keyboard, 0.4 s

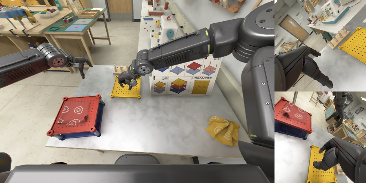R -61 396 336, 2 100 -3, -89 3 46, 18, tips 13 18 104, 13 61 105, 5 37 62, -8 34 55, -19 34 49. L -297 376 447, 1 100 9, -17 9 -98, 81, tips 13 10 103, 19 -86 105, 6 -90 106, -8 -34 55, -18 -33 50. Base. Head 0 52. Camera 564, 0 79 61, 100 0 0

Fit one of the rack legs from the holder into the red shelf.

R> d1 x1 L> d1 B 39 -77 -1.9
